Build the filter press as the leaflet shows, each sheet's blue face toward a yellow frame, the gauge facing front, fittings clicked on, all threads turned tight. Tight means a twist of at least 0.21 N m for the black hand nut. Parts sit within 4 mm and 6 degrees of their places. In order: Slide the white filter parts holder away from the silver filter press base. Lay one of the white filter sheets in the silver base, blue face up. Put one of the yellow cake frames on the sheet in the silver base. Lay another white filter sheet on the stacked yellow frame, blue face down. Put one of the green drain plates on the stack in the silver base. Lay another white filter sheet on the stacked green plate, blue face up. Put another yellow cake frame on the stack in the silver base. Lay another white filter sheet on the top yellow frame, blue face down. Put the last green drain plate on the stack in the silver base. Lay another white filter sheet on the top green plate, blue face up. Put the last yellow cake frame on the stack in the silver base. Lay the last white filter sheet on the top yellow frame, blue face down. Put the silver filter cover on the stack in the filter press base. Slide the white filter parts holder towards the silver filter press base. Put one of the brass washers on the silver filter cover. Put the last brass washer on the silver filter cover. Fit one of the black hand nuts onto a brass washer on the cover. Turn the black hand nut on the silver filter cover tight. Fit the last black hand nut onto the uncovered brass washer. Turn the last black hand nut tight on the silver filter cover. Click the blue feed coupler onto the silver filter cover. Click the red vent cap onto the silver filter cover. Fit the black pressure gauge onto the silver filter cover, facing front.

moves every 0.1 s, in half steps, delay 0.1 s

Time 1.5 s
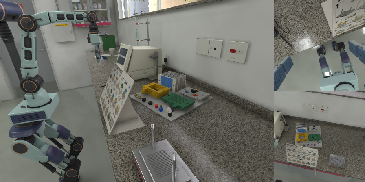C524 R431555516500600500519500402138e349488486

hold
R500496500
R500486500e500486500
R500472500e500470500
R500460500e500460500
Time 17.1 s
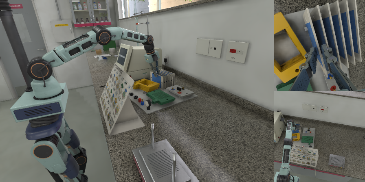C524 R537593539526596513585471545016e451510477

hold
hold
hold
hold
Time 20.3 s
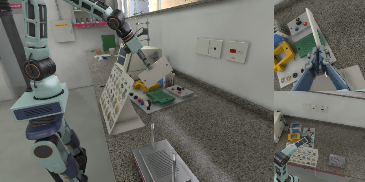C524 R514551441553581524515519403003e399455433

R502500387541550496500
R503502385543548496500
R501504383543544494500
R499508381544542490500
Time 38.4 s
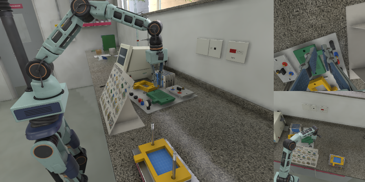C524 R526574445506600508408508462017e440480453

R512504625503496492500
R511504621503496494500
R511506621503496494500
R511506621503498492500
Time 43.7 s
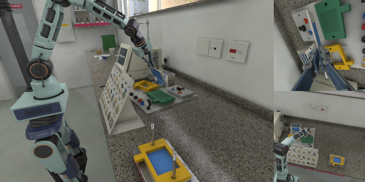C524 R522561477541584536422553466003e416462449

R484488372508506489500
R484490374508506489500
R482492374508506487500
R484496376508508485500
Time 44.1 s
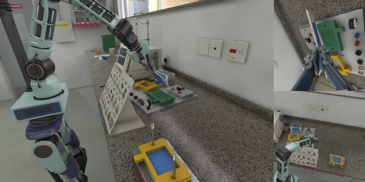C524 R518559448549578538425560473003e411459438

R484498376509508483500
R482500376507508483500
R482502374507508483500e516512462
R482504372507508481500
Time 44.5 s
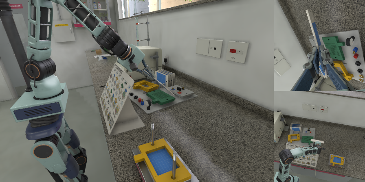C524 R514558421561569540432571481003e410459428

R482506374505508479500
R480506372505508477500
R480504374506508475500
R478508374506510475500
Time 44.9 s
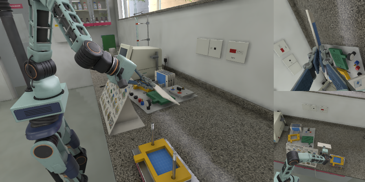C524 R510560390574554539445583490003e418465413

R476512375504510472500
R476516375504510470500
R475526381505508468500
R475546391503508466500
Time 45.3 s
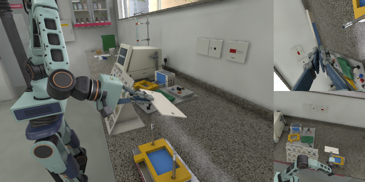C524 R504563362586536535463593496003e422478393

R478564404501508464500
R482568429499508467500
R486562456499506476500
R494534483500502488500
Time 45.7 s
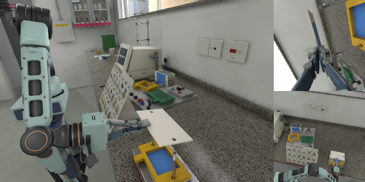C524 R500576343594513532487599497003e423500373

R499510496
hold
hold
R505512497500500500500
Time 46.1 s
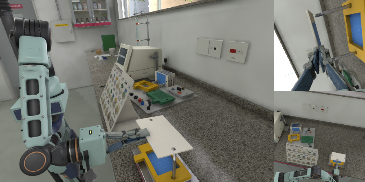C524 R499579342594510531490599497003e423502372

R507522495
R505528495500500498500
R500530498
R500548500
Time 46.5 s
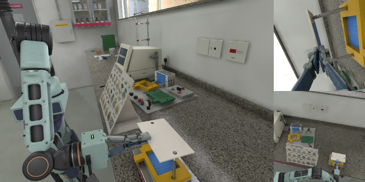C524 R500583341594510532491600497003e424505370

R500566500500500502500e514548488
R500576500499500504500e518556488
R500574498
R500556498
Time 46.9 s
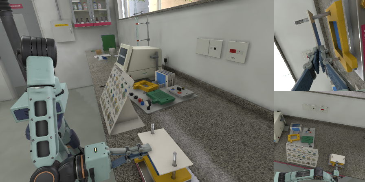C524 R500596341594511532490599497003e427516367

R498540500
R498518500
hold
R500506498
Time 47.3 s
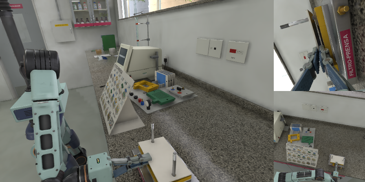C524 R500604341594510532490599496003e427523365

hold
R500506498500500502510
R500502498500500502507
R496498497
R483496493
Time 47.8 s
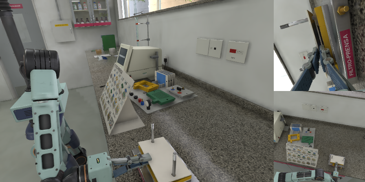C524 R500604341594511532489599497012e427522365

R467492491500500502500
R464482499500494514500
R470470512502488529500
R479456531502482543500
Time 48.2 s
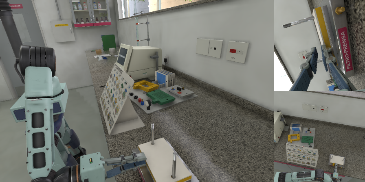C524 R494603340593515533485599496013e425519365

R486448553502478555500
R499446575500476559500
R515448593496474556500
R532458602495474548500e541436605
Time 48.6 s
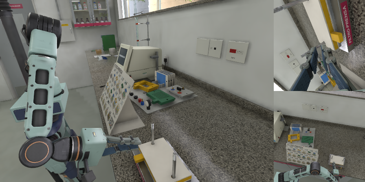C524 R492590353572551547447584491013e432492386

R545464606494476542540
R554472603493478535540
R560476602492480529540
R563482598490482525540
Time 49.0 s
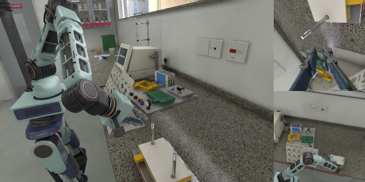C524 R500583373548569554428566479021e438485402

R564486600491482523540
R564492600489482521540
R562498602487484518540e532516569
R558506603488488514540
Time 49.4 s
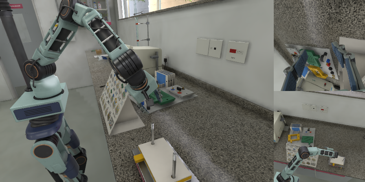C524 R516580398525582552421548462083e445486421

R553510609486490512529
R545514608486492512500
R538516611486494512500
R532520614484496510500
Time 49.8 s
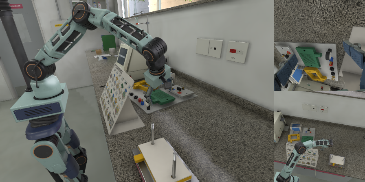C524 R527582421512589545420535451119e450489436

R526524613483500508500
R522524614483502508500e502516585
R518526616483504508500e503524587
R514530613481506507500
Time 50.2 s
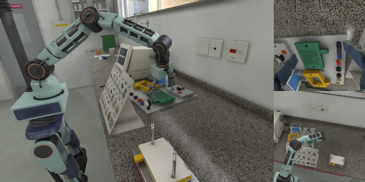C524 R532587444506594534418524448119e451492450

R512532613479506507500
R513538607475508506500
R510548600471512506500
R507550578471512504500
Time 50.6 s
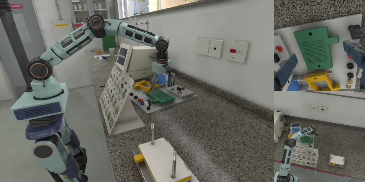C524 R535595471501599515414509450119e450504472

R502544553475510502500
R501526524486506502500
hold
hold
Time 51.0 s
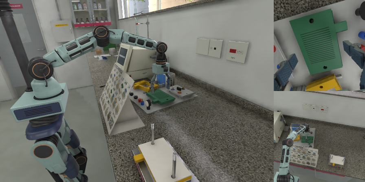C524 R536603482499600499411499455119e451513479

hold
R500522498
R500540498
R500546498
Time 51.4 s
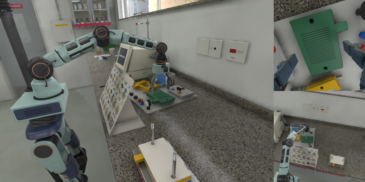C524 R536604481500600500411500455119e451513479

R500536500
R500520500
hold
hold
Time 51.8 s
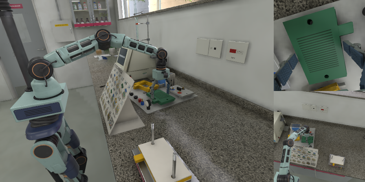C524 R536612481500600500411499454119e452517479

R500498500500500500480
hold
hold
hold
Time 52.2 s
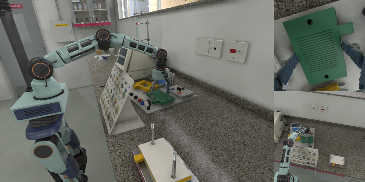C524 R536612481500600500411500454110e452517479

hold
hold
hold
hold
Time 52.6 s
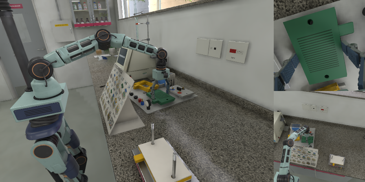C524 R536612481500600500411500454109e452517479

R500474500
R500446500
R499428492498498498500
R499428478496496497500e486464500
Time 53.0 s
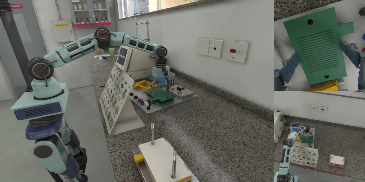C524 R536604481500600500411500454109e450511479

R496436445492494497500e484460498
R495446410488494496500e485456490
R494458390490496497500e489458480
R495466384490496497500
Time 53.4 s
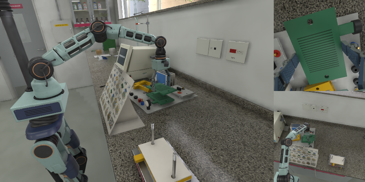C524 R535591466503600494413500451109e447502477

R497474382490498497500
R499474381490502497500
R499476381493502495500
R501476381493502495500
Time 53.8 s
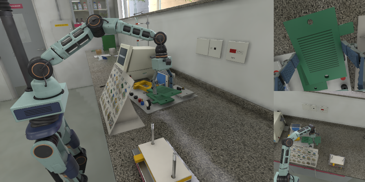C524 R535586443506599488413499450109e447497471

R503474383495504493500
R501474381495506493500e508490459
R497474382495506493500
R493476384497504493500
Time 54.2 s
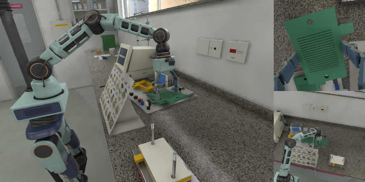C524 R535580414510598484412501453109e449493459

R483476382499504496500
R472476387501506496500
R459474393502508498500
R448472399506508501500
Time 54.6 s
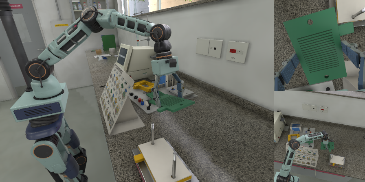C524 R530575388513598483410504457109e449489446

R439476404510508501500
R429478407512510504500e491486440
R422486410513510506500e493494440
R420494414513508508500
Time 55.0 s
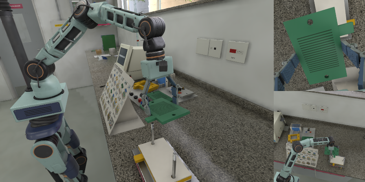C524 R518571369511599489408506462109e447486436

R420508414511506510500
R423518418510506512500
R435524430506504511500
R455520447503502508500
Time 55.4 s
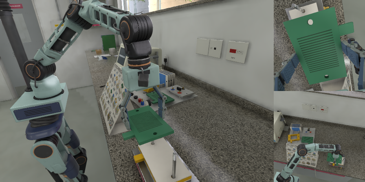C524 R500572351503600498405503468109e446487421

R475512474501500504500
hold
hold
hold
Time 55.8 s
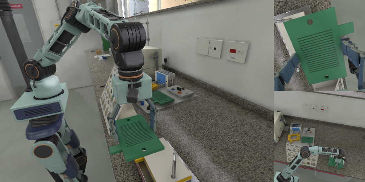C524 R494575343500600500405500468109e446489415

R528498500
R559500500
R575502501500500502500
R575502499
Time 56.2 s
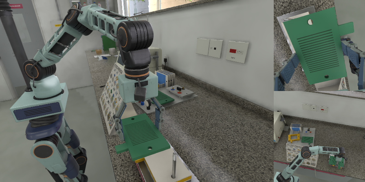C524 R503575344499600500405499468109e450497411

R563502499
R548504501500502498500
R528510500
R510516499
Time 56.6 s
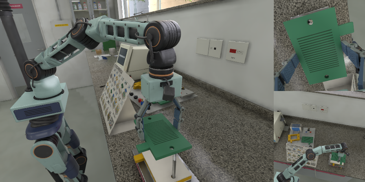C524 R515576344498600500405498469109e453507405

R500522500
R498532500
R500552500
R500572500
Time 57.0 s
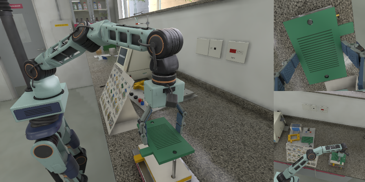C524 R516582344499600500405499469109e454509405

R500580500e517532509
R500574500
R500558500
R500538500
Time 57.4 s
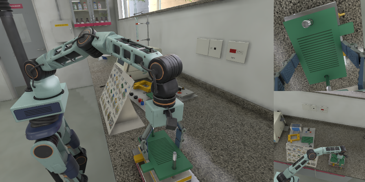C524 R516598344499600500405499469109e457514406

R500516500
R500506500
hold
hold
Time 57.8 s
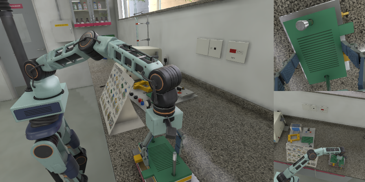C524 R516603344499600500405499469109e457516406

R500502500500500500512
hold
hold
hold
R500482500
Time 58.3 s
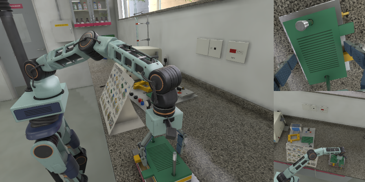C524 R516603344499600500405499469121e457516406

R500450500
R500418500
R500398500
R499404508500488500500
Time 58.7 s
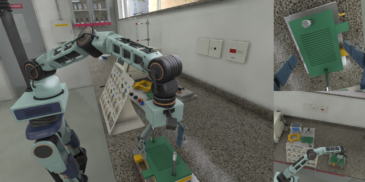C524 R516590344499600500405499469121e455510406

R502424525500468498500
R509450550502450498500
R514466571500440498500
R517478589501436496500
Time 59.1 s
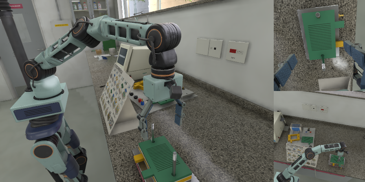C524 R517575351501600500417501444121e452499413

R519488608501440496500e493454574
R520494616500444498500e491460577
R521496620500448498500e488464569
R521498620500452498460e485468562
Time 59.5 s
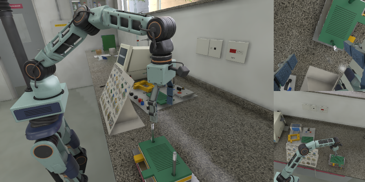C524 R521573375503600501450502413121e450490429

R519500620503454496460e483472558
R519500618503456496460
R519500620501456496460
R517500620501456494460
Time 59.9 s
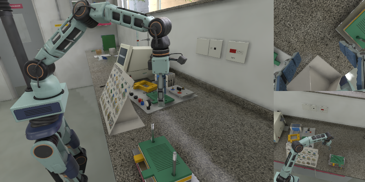C524 R525573398505600503480504402096e447485439

R515500619501454494460
R517500622499454494460
R517500620499454494466
R516500624499452492500
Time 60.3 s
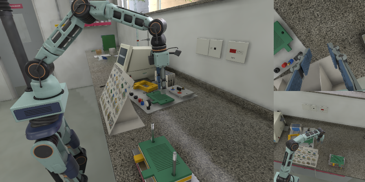C524 R528573425508600504515503401039e442481449

R515502617499452490500
R515504621499452490500e490502539
R515506619499452490500e494506540
R515506621497452490500
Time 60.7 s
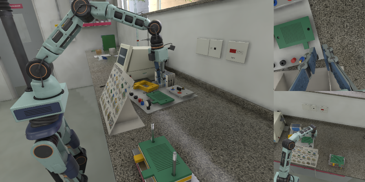C524 R532573451513599506550499413019e439480457

R515504619497454490500
R515504619498456488500
R515506621498456488500
R511506619496456487500
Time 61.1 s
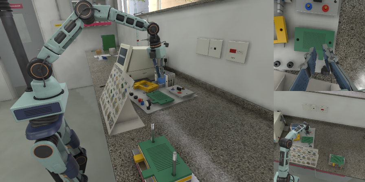C524 R535575482519598510579491440019e438483467

R513506621496454485500
R513506621494454483500
R513508621494452483500
R515512619493448481500
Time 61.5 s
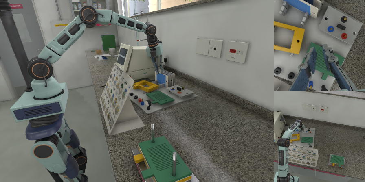C524 R538576509525596513594479472019e439490475

R518516612491444478500
R517524604489442476500
R520530586487444476500e505544537
R518530567487450478500e506540531
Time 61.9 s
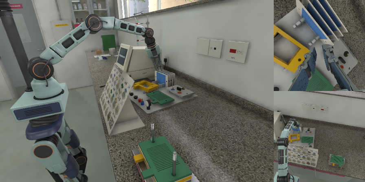C524 R541580533533593517592464515019e441499484

R517528549488460482500
R512518526494474487500
hold
R500500500500498498500
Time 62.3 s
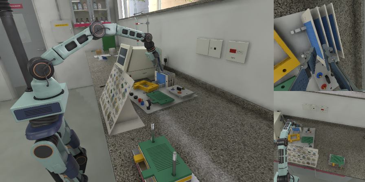C524 R544585542539590520581457540019e442504486

hold
R500500500
R504508503
R507524507
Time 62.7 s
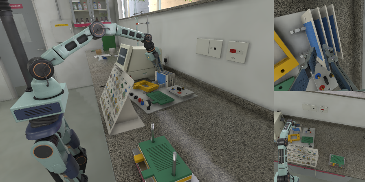C524 R545585542539590520580456541019e442504486

R511536510
R513536508
R510524503
R506510501
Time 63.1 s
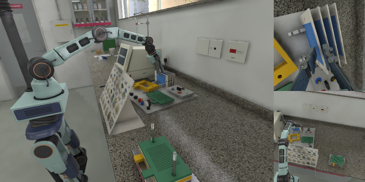C524 R547592544539590520580456541019e444510487

hold
R500500500
R500500500500500500481
hold
